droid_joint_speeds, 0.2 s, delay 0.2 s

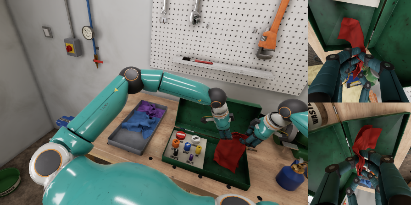R joints 93 107 -55 117 111 -74 -136, 458 -333 177, 32 22 -92, -94 16 -29, 0, tips 0 -6 143, 12 7 145, -12 7 146. L joints 143 17 -95 75 -69 51 88, 466 -262 175, 28 -43 -86, 96 6 28, 0, tips 0 6 143, 12 -6 145, -12 -6 144. Torso joints 427. Base. Camera -130 -84 665, 81 22 -55, 29 -95 5

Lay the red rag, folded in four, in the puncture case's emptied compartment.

[-0.09, -0.18, -0.05, -0.17, -0.14, 0.08, -0.06, 1.00, 0.000, 0.000, 0.000, 0.000, 0.000, 0.000, 0.000, 0.000, 0.000, -0.16, -0.11, -0.03, -0.24, -0.02, -0.02, -0.18, 1.00, 0.000, 0.000, 0.000, 0.000, 0.000, 0.000, 0.000, 0.000, 0.000, 0.000, 0.000, 0.000, 0.00]
